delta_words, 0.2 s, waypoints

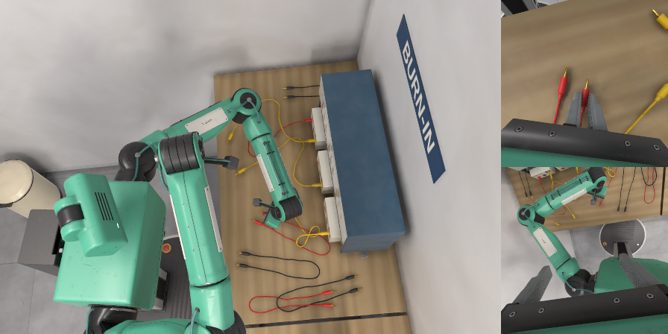R -194 961 404, -2 97 26, 6 26 -96, 110. L -58 1587 472, -37 91 18, 42 -1 91, 11. Base. Camera 1611, -7 92 39, 100 8 0

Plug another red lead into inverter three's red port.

R left 1 L right 6 up 17 tipaway 3 ccw 10 tipright 4 close 11 B500500500
